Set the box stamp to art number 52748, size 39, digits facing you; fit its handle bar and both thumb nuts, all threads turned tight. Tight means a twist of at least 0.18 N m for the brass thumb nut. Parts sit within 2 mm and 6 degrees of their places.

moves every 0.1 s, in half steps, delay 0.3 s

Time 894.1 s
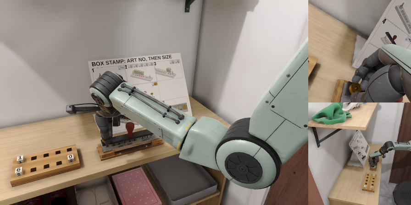C527 R464609405500600500482500598015t518539648i531574650m508570648r486552567e545560328

Rt500499500i500501500m501501500
Rm500502500
Rt501501500i500502500m500502500
R498498499t502500500i500502500m500502500
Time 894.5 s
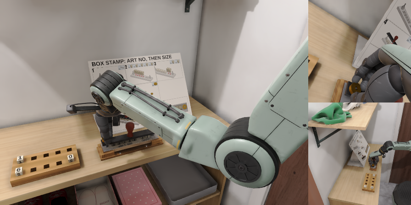C527 R463609405501600499479501598018t516536649i531575650m508570649r486552567e544560329

R500496500t502497499i500505500m500506500r500500501
R500492500t503493499i500508500m500512500r500498505
R500482500t503489499i500510500m500514501r500499506
R501468498t501489500i500511500m500513501r500499506
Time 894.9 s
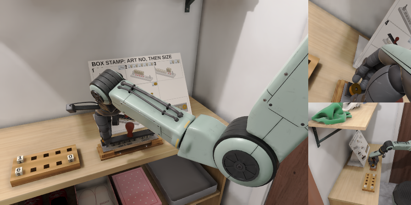C527 R463608405500600499479501598024t518534648i531579650m508575649r486552568e544560329

R505444491t500489501i500511500m500511501r500499506
R510426480500502500500t500490501i500511500m500510501r500498505
R518420462502504501500t500489500i500511500m500511500r500498505
R525426447502506501500i500507500
